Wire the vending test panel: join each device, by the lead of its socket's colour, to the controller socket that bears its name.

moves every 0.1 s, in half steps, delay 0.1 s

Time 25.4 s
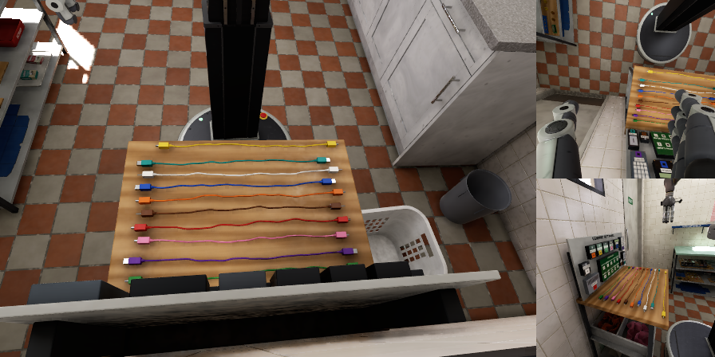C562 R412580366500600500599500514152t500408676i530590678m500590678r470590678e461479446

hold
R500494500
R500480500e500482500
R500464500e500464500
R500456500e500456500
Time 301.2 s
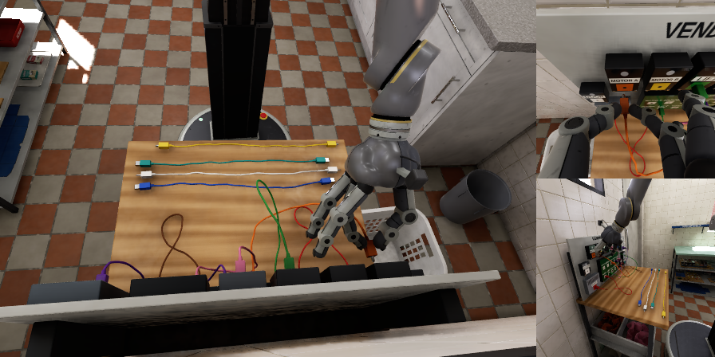C562 R561624291503573432400503499010t500481676i530595677m500515678r470595676e531492386

R501500494500510500500
R505498493500510500500
R501498494500512500500
R501500492
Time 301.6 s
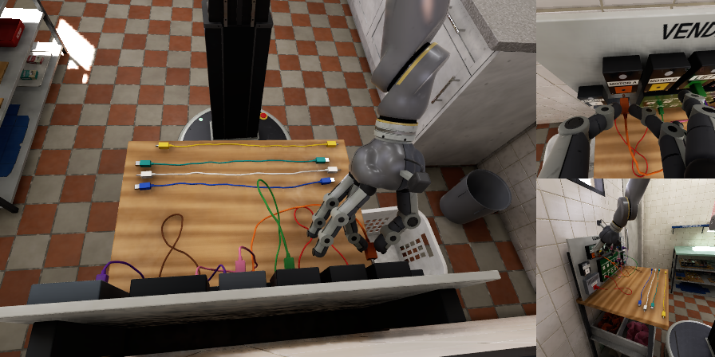C562 R561624290499573432400503505010t500481676i530595677m500515678r470595677e535492387

R500500488
R500498488
R500498488
R501500490
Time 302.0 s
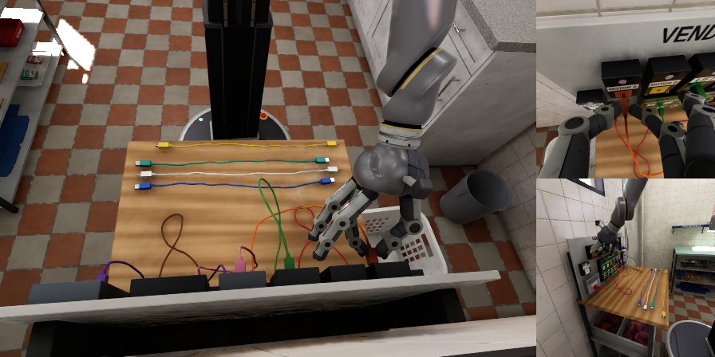C562 R561624288497573432400503508010t500481676i530595677m500515678r470595677e537494387

R498500488t500511496m500484493
Rt500512495m500481492
Rt500514494m500478490
Rt500516493m500476489
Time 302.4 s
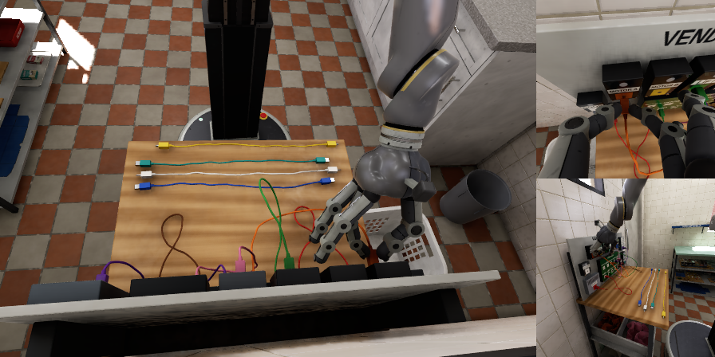C562 R561624287497573432400503508010t500482676i530595677m500515678r470595677e537494387

Rt500518492m500473487
Rt500519491m500471485
R497502492t500519492
R497504490
R498504484m500471486
R497504480
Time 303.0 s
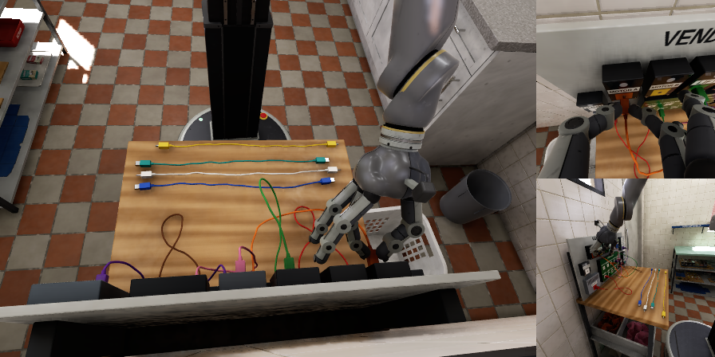C562 R561624286497573432400503508009t500482676i530595677m500515678r470595677e537494387

R495504478
R495504478
hold
hold
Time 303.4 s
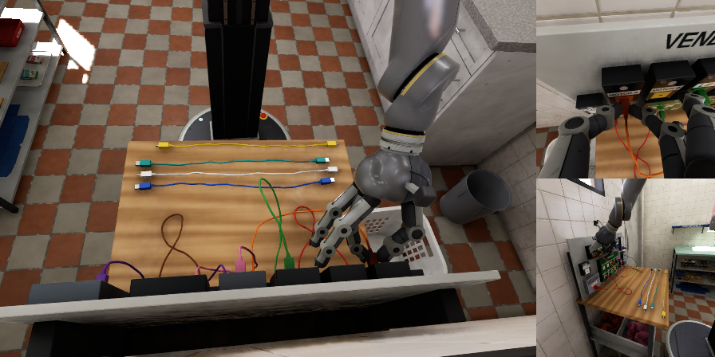C562 R561624285497573432400504508009t500483675i530595677m500515678r470595677e537495386

hold
R499502490t500510496m500485494
R499500494t500499500m500499500
R499502496t500498500m500501500
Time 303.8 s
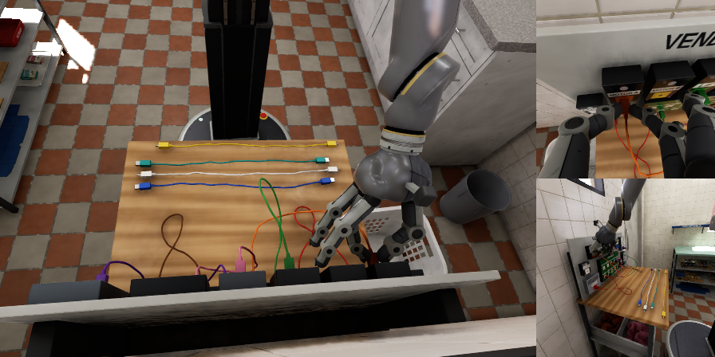C562 R561624285497573432400503508010t500482675i530595677m500515678r470595677e537495386

R500500498t500499500
R499494508t500499500m500501500
R501486520500498500500t500498500m500502500
R500474534500492500500t500494500i500514493m500506500r500514493
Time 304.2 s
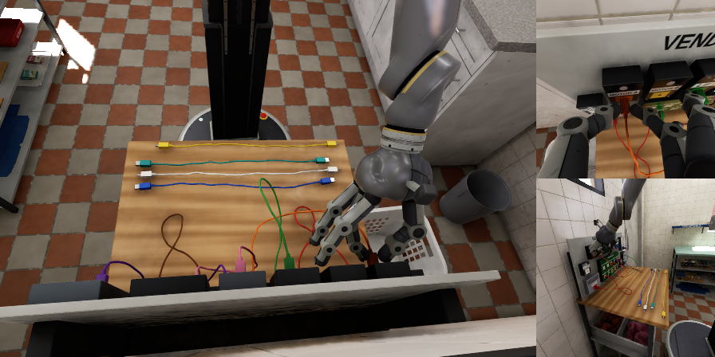C562 R561623286497573432400503508014t500480676i530595677m500517678r470595677e537494387

R500464542500486500500t500495500i500517491m500505500r500517491
R495460551500478500500i500517490r500517490
R496462559500470500500i500514490r500514490
R492472566500464500500i500512491r500512491
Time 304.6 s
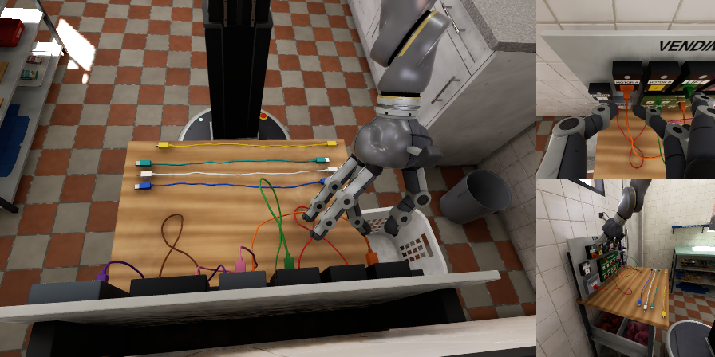C562 R561616295504573432400503497023t500476676i530609669m500522678r470609669e530485392

R488482566500462500500i500511491r500511491
R488494566502462500500
R489504568502462500500i500504496r500504496
R489516568502462498500
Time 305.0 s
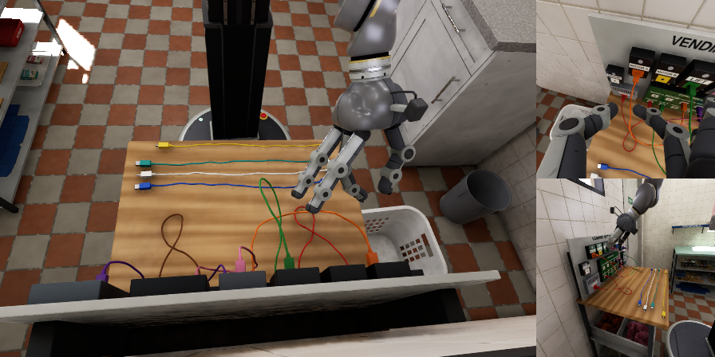C562 R559612311524573436406502467024t500475676i530623658m500522678r470623658e512478396

R487524570502462498500
R487532568500462498500
R487538568500462498500
R487546568502462498500
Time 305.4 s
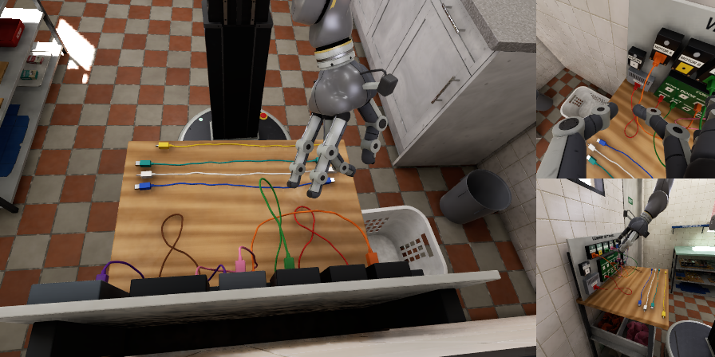C562 R557617327541573445419502441024t500475676i530624657m500522678r470624657e494479394

R486552564502462500500
R486558564500460500500
R486562562500460498500
R486564560502462498500
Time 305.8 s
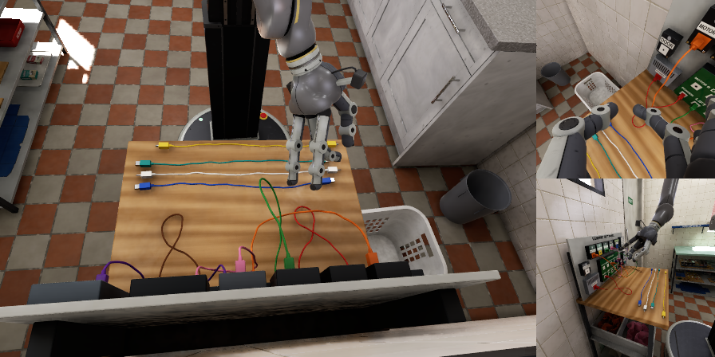C562 R554629342555573460440502420024t500475676i530624657m500522678r470624657e476489388

R485566558502464500500
R487568556500464500500
R489570554500464500500e433588482
R487574552502468500500e447588483
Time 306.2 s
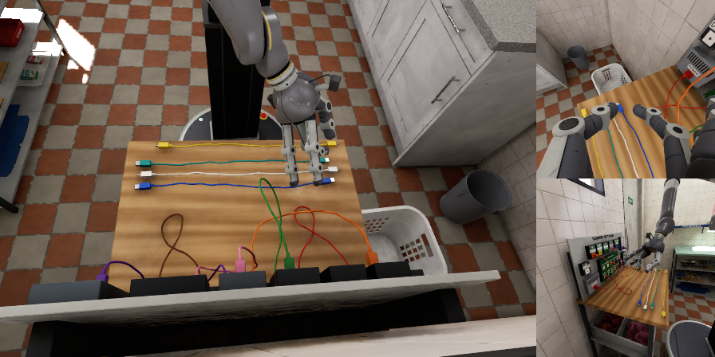C562 R552644356564573477464502407024t500475676i530624657m500522678r470624657e459507383

R489580552502476500500e465584480
R492582549500484500500e492576473
R494582547500492502500e516564466
R497574537e524558467
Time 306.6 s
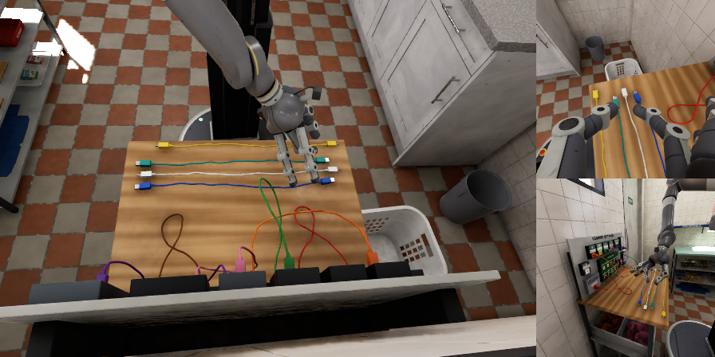C562 R550662367568572488480502402024t500475676i530624657m500522678r470624657e451526378

R500562528e523552473
R500542516e518534482
R501524506e513518488
R502510502e507504493
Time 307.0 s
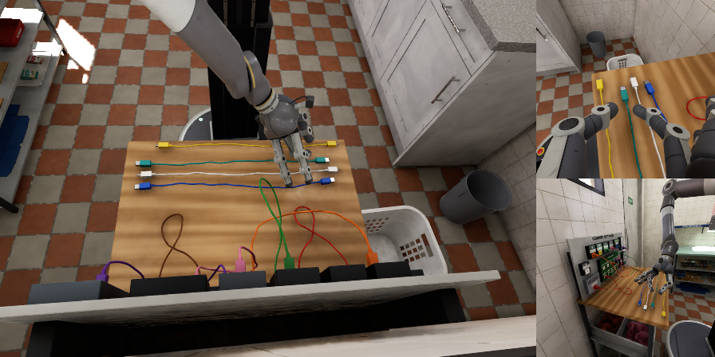C562 R549674372567573488481502402024t500475676i530624657m500522678r470624657e454537372

Re504502497
hold
hold
R508506499
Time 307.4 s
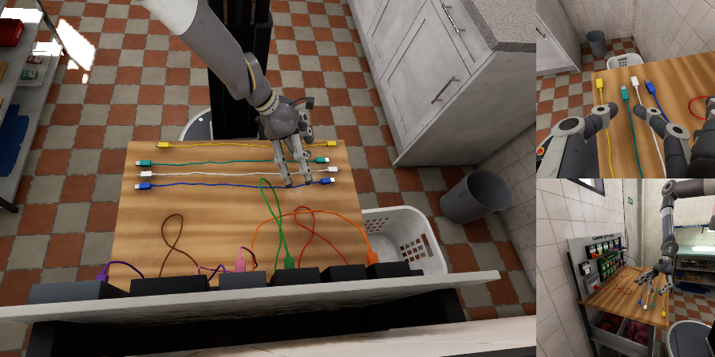C562 R550675372567573488480502402024t500475676i530624657m500522678r470624657e455538371

R518512496
R531522494
R539530493e549526471
R535534493
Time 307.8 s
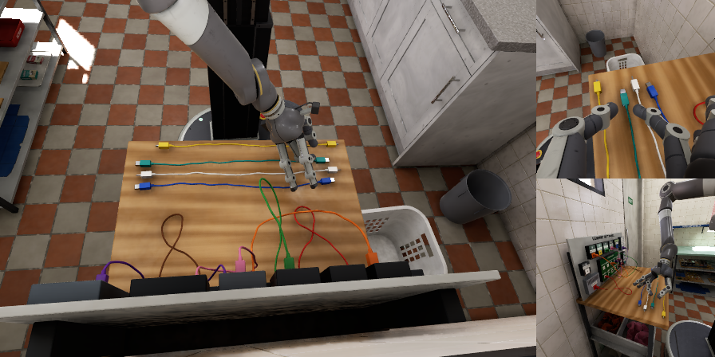C562 R555679371567573488481502402024t500475676i530624657m500522678r470624657e459541369

R528532494
R514530496500502500500
R504526499
R500520500
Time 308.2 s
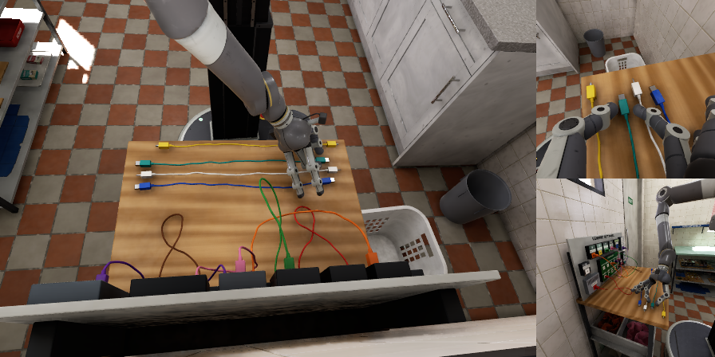C562 R560686370567573488480502402024t500475676i530624657m500522678r470624657e466549365

R498514500t500504500m500495500
R497510496t500505500
R497508492m500495500r500499501
Rt500505500m500494500
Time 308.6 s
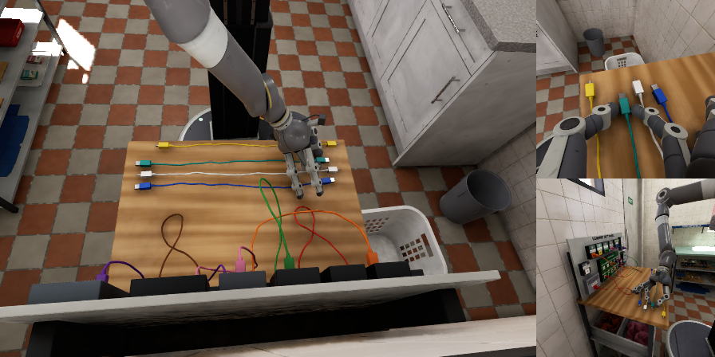C562 R560687370567573487480501402019t500476676i530624657m500519678r470626655e467551364

Rt500506500m500494500
Rm500494500
Rt500502499m500498499
Rt500509497i500498502m500489495r500497503
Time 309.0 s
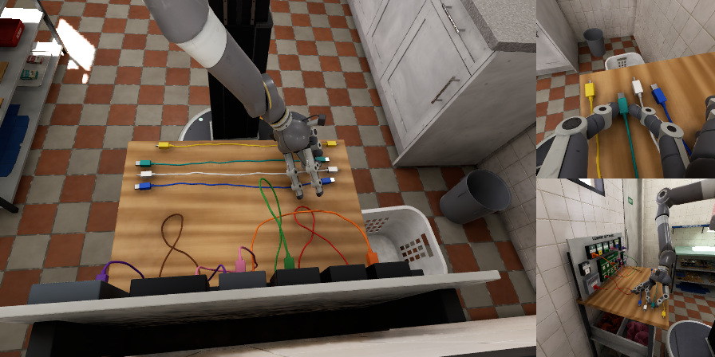C562 R560687370567573488481501402014t500477677i530624657m500514679r470626655e467551364

Rt500516493i500495505m500479489r500494505
Rt500522491i500493506m500473486r500493506
Ri500492506r500493506
Rt500520492i500492506m500476488r500493506
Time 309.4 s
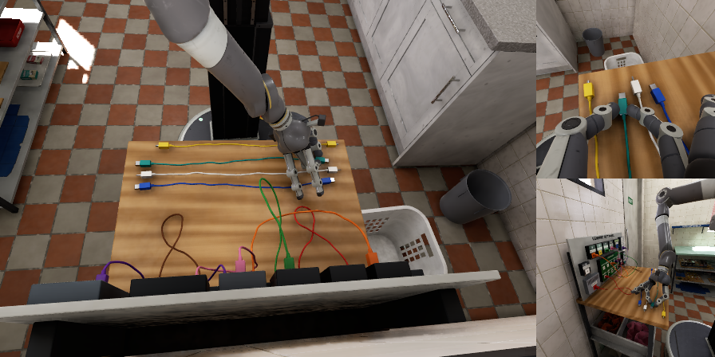C562 R560687370567573487480501402010t500478676i530619662m500511677r470624657e467550364

Ri500492506r500493506
R499506496i500492505r500492506
R500498498i500492505
R500486500504502497500i500492505r500492506
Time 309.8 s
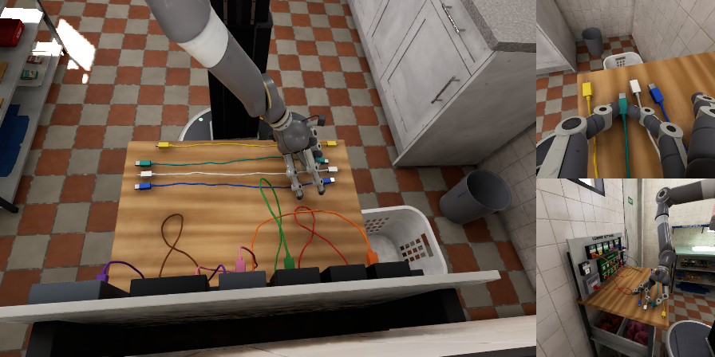C562 R559687369567573486480500402010t500478676i530609669m500512677r470622659e468550364

R500470502504506497500i500492505r500492506
R496454501504514497500i500492505r500492506
R492448497502522500500t500515494i500493503m500483493r500492505
R485452494500528500500t500510497m500491497r500492505
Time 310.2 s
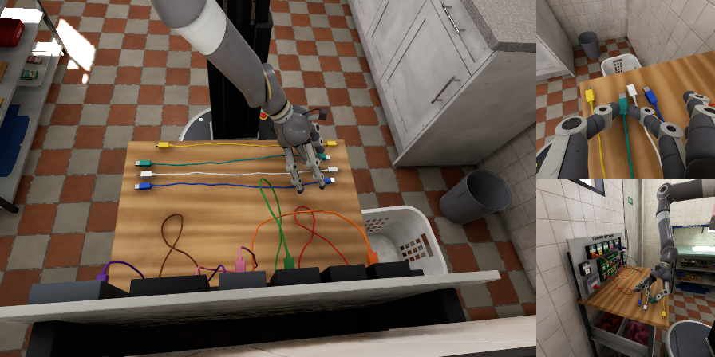C562 R559679369566573482472502404010t500479676i530600674m500512677r470613666e466545365

R481458490500532500500t500512496i500497501m500488496r500492505
R474462487500536500500t500513495i500497501m500484493r500493504
R470466486500538500500t500515494m500480491r500493504e485482510
R468468484500536498500t500516493m500477489r500493504e481488513
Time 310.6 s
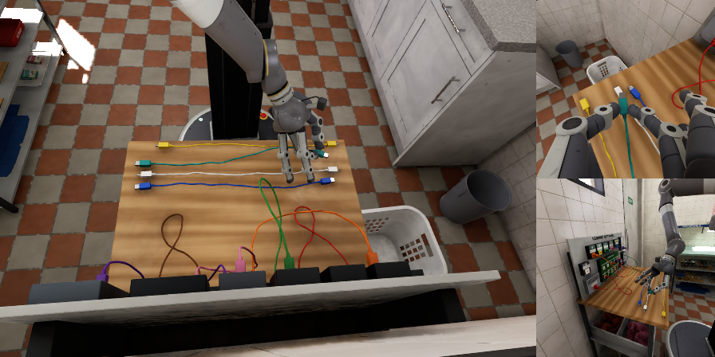C562 R553670366559573466448502415010t500479676i530596676m500513678r470604671e465536367

R465472482498536500500t500518492m500475487
R461476481498538500500t500519492m500474487r500495503
R459478481500536500500r500496502
R453478478500536500500
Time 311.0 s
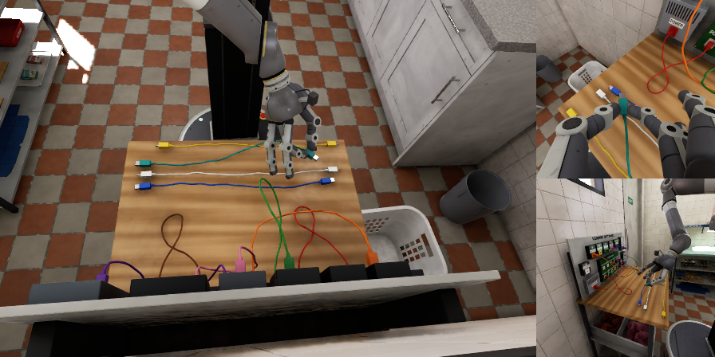C562 R545664362547573450426502433010t500479676i530594676m500513677r470597675e460534370

R442480475500538500500
R434482474498536500500
R423484470498536500500t500516493m500477489r500499501
R417488466500536500500t500515494m500480491
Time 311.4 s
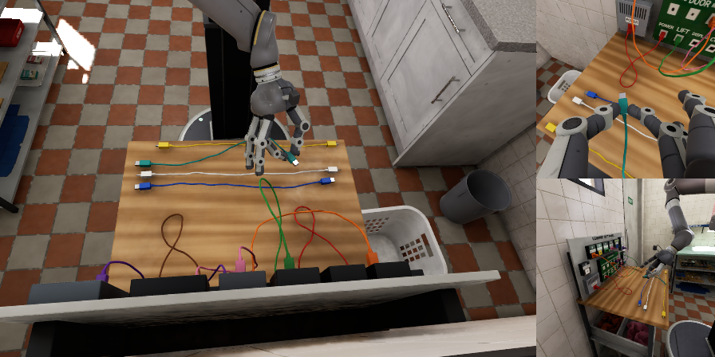C562 R531659356531573439410502456010t500479676i530594676m500513677r470595676e452532375

R414492461500536500500t500516494m500478490
R413496455500534500500t500518492m500475488
R414498447498530500500t500519492m500474487
R421500438498524500500
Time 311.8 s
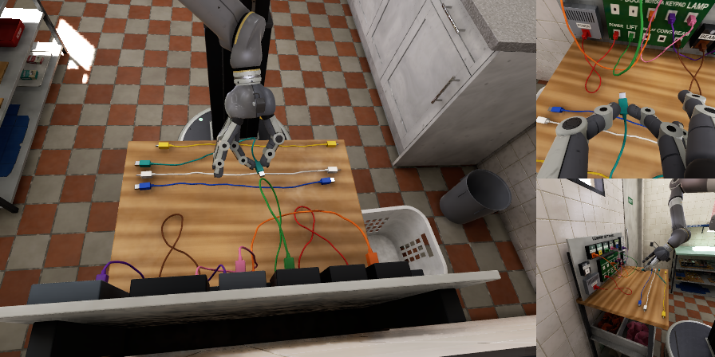C562 R511658346514573433402502481010t500479676i530594676m500513677r470594677e444528382

R428502431500518502500t500517493m500477489
R439504421500516502500t500518492m500475488
R452508413500514500500t500519492m500474487
R470510407500512500500t500517493m500477489
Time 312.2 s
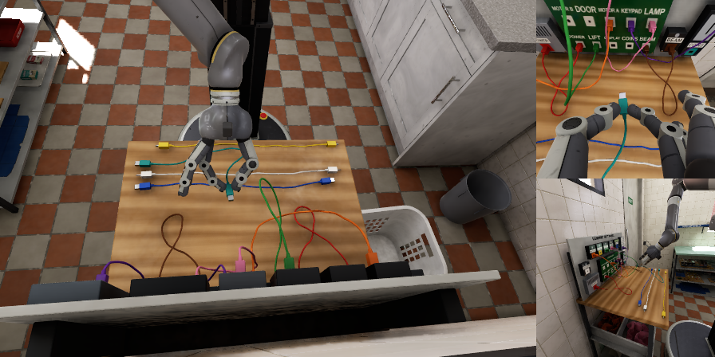C562 R496658330505573432400502496010t500479676i530594676m500513677r470594677e442524386

R487514403500510502500t500519492m500474487
R508518404500506500500
R522522406500504500500
R529526412
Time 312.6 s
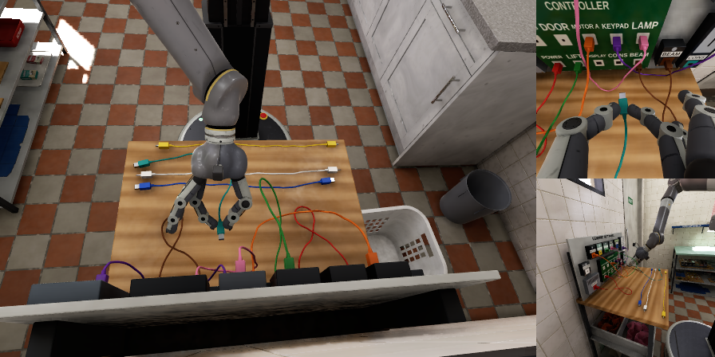C562 R494662308500573432400502502010t500479676i530594676m500513677r470594677e448525380

R532530419500502500500
R528528434500502498500
R520524449m500473486
R509518464
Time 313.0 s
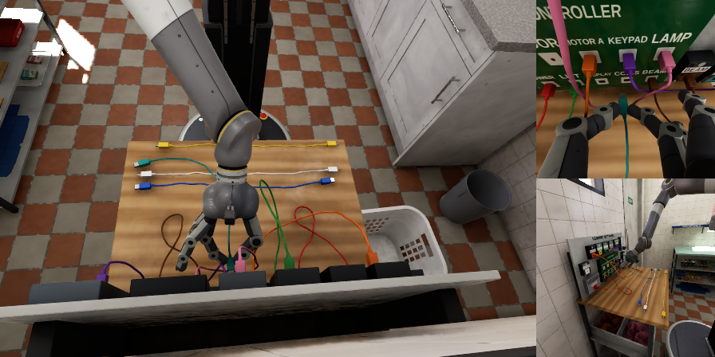C562 R500669291500573432400503503010t500479676i530594676m500513677r470594677e459533371

R505510479
R503504490t500516493m500476488
Rt500511496i500499501m500484493r500499500
Rt500508497m500488495
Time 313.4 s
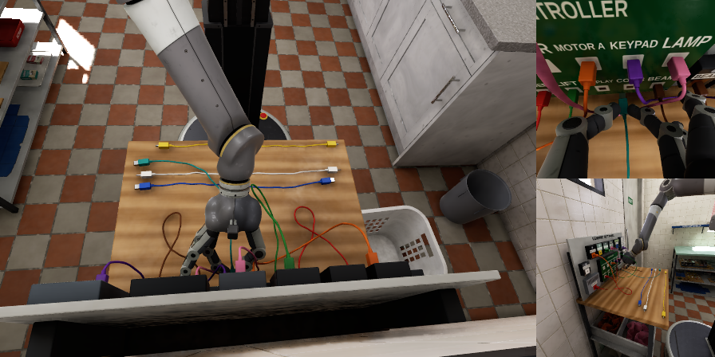C562 R501671287500573432400503503010t500479676i530594676m500513677r470594677e462536368

hold
hold
Ri500501499r500501500
R496500499
R489500495500502498500
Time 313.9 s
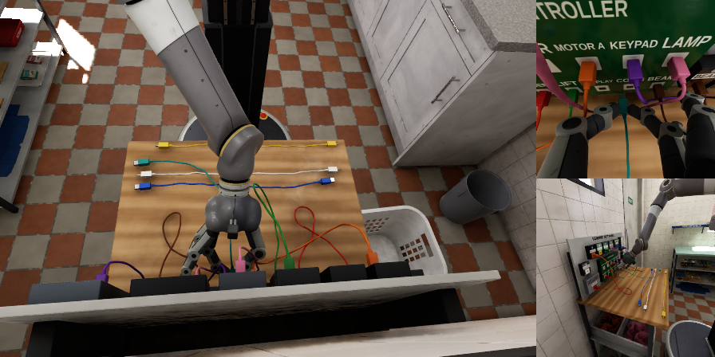C562 R501671287500573432400503503011t500479676i530594677m500513677r470594677e462536368

R483500494500504498500
R483500492500504498500
R487500492500504500500t500510496m500486494
R495500493
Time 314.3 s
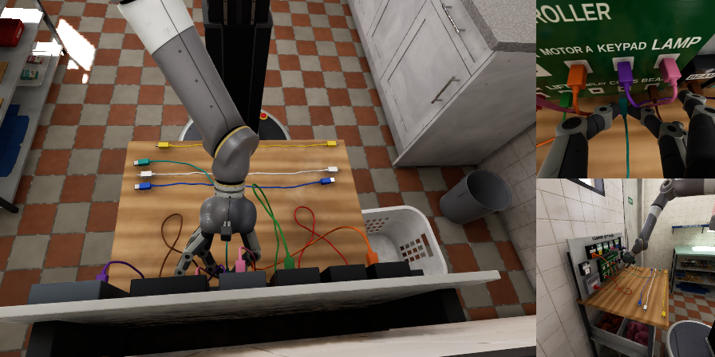C562 R498671286499573431400504505011t500479676i530595676m500513677r470595677e460537369

R501500494t500509497m500487495
R501500494t500510496m500486494
R501500492t500512496m500483493
R501500490t500514495m500480491
